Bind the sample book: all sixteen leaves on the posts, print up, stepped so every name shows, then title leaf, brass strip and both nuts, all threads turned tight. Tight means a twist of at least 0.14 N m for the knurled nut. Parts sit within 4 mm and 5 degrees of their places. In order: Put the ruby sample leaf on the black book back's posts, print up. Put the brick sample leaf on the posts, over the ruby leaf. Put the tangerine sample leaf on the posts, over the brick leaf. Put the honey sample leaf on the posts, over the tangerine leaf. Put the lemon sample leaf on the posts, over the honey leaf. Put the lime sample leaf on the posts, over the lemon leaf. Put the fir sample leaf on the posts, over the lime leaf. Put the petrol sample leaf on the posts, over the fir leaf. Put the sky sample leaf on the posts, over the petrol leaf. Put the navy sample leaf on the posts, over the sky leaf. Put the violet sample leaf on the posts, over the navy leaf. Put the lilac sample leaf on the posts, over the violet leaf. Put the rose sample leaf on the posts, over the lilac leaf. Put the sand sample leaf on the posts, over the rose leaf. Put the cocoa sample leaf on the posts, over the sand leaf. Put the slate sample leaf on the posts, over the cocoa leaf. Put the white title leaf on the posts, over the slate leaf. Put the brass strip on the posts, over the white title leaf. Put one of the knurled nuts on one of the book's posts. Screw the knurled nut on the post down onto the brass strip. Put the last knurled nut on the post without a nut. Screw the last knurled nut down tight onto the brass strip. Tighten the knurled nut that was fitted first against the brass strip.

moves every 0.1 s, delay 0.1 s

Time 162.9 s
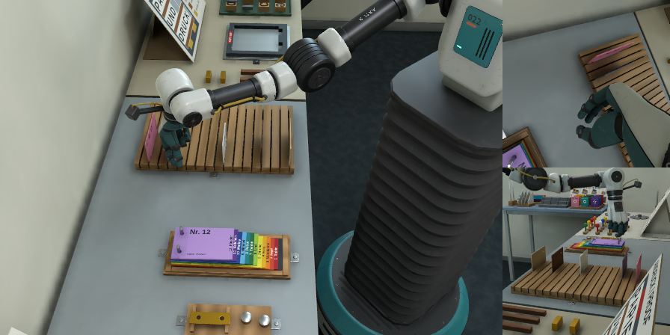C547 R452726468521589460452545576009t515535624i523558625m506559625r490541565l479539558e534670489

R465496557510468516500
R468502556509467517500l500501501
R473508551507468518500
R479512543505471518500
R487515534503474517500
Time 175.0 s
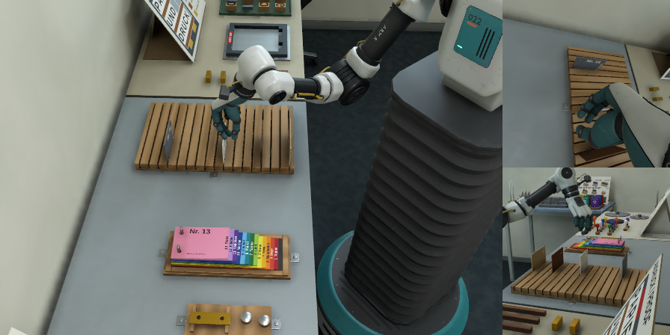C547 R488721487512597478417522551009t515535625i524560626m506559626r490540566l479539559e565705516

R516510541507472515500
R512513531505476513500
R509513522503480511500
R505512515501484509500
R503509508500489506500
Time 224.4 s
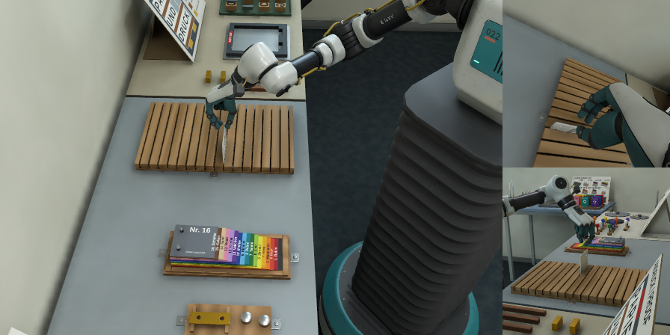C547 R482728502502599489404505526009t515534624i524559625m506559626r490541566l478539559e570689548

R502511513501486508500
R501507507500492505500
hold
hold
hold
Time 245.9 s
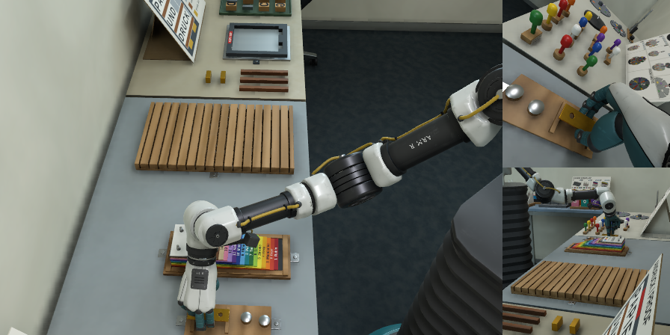C547 R477751376500600500487500401023t515528625i523566625m507567625r491540558l479540553e553691417

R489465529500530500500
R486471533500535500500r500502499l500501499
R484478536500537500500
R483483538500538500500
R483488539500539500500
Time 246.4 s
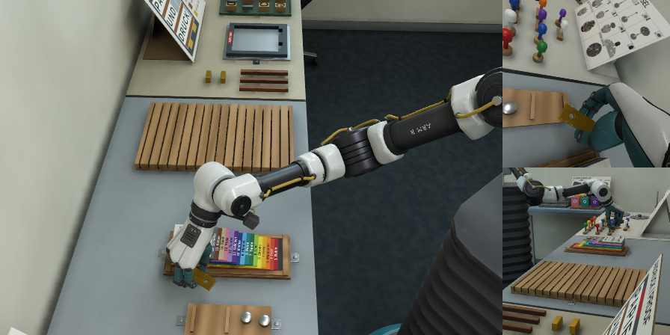C547 R469737393500600500436500423023t515528625i523566625m507567625r490543556l478542551e558691437

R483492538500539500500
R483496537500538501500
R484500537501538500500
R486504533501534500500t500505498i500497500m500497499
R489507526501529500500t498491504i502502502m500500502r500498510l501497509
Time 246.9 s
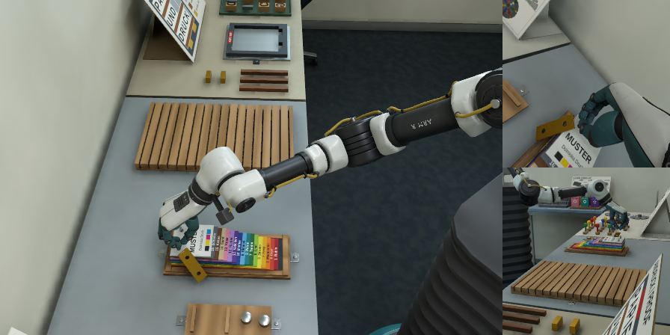C547 R460735412500600500402500480000t517545620i522558623m506558622r490543556l478542551e561689443

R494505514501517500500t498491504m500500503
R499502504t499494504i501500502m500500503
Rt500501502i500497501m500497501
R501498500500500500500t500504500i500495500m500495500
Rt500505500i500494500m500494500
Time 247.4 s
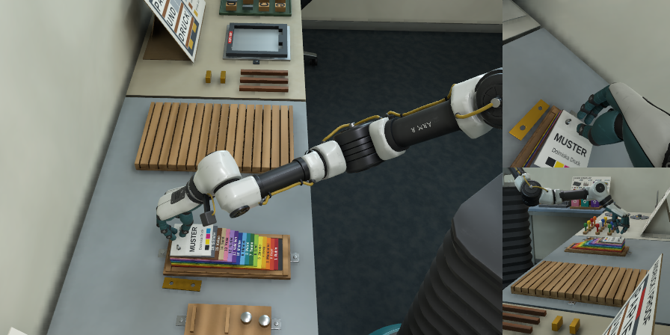C547 R458737418500600500400500500003t515539625i524557626m506556626r490541566l479539560e560690440

Ri500494500m500495500
Rt500498501i501502501m500496498
Rt500483503i501520503m499490487
Rt498466502i497536502m498486470
R502498499t501460499i494541498m499493459
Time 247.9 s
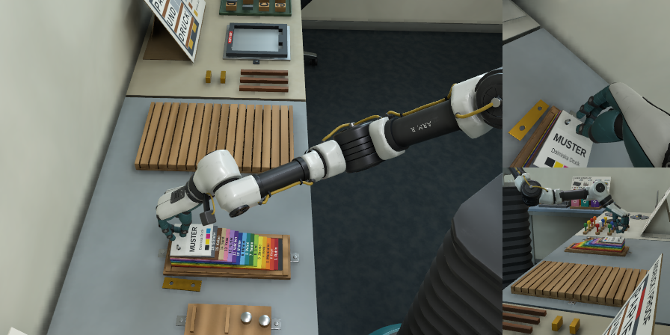C547 R458736418500600500400500500008t515532627i525565629m506544617r490541566l479539560e560690440

Rt501469497i491531495m501502465
Rt501477495i495519495m501504483
Rt500487497i496508498m501503493
Ri498503499
hold
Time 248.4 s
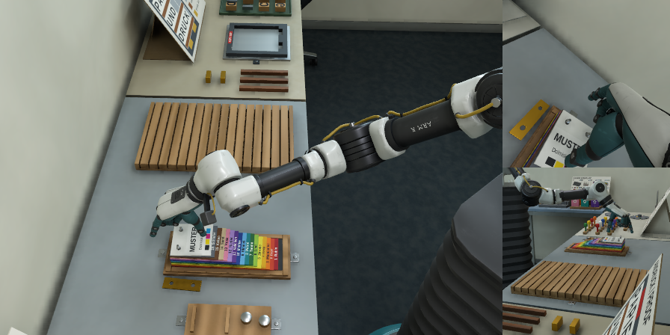C547 R458736418500600500400500500070t515489623i516606624m506543575r490541566l479539560e560690440

R501498498t500502501i500498501
R501497489501500500500
R502497479503501500500
R502499469508503500500
R502502465513504500500
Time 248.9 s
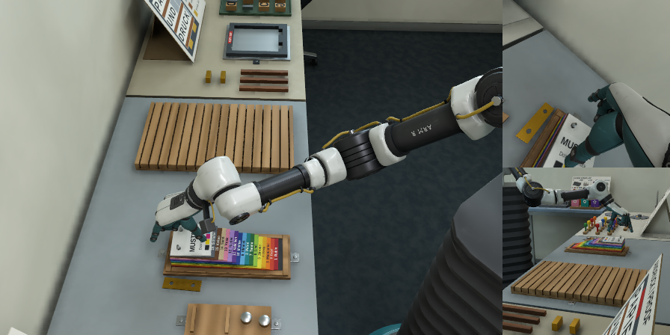C547 R458736412500600503400500501068t515490624i516603625m506543575r490541566l479539560e560692436

R502505466516505500500
R502507472518505499500
R502512478518505499500
R502517481518505500500
R503526487512503500500
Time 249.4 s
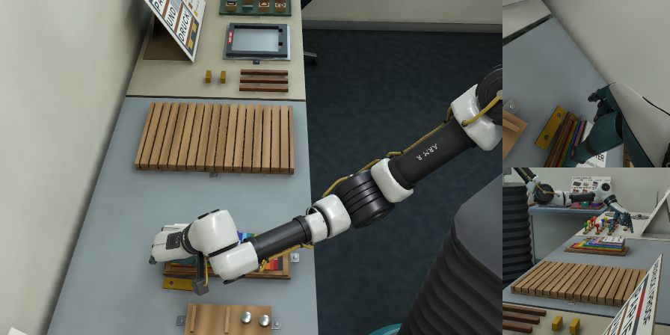C547 R458741399503595531401500510068t515490624i516603625m506543575r490541566l479539560e558695408

R502532493506501500500
R502530501
R502523503
R502512503
R501503501
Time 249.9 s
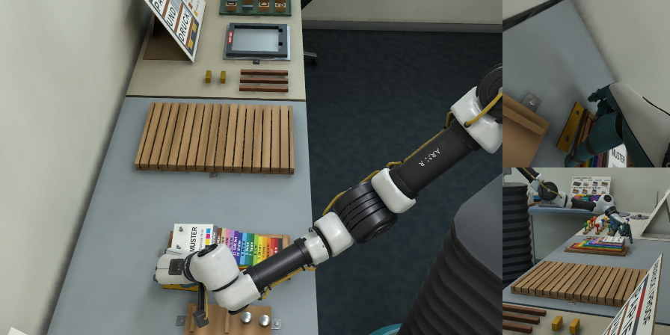C547 R459755397505592539401500512068t515490624i516603625m506543575r490541566l479539560e556693398

R501499500
hold
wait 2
R501500501500500501500
R501502501
R502503501
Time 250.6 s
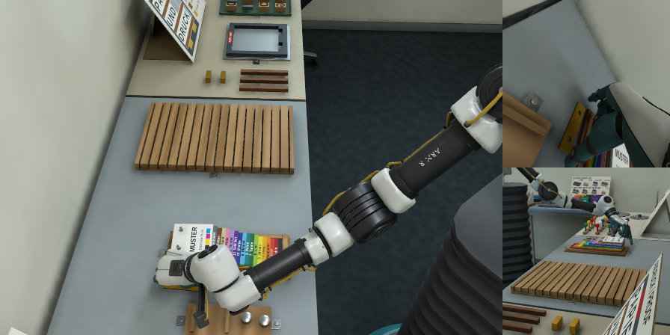C547 R458756398504592539401499512068t515490624i516603625m506543575r490541566l479539560e556693398

R502502501
R501503501500500501500
R501503501
R501502500
R502501500
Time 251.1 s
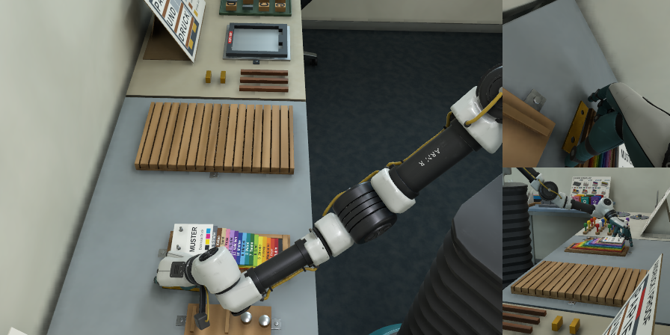C547 R458759398503592539401498512068t515490624i516603625m506543575r490541566l479539560e556692398

R502500500
R502501500
R501501500
R501501500
R502501500
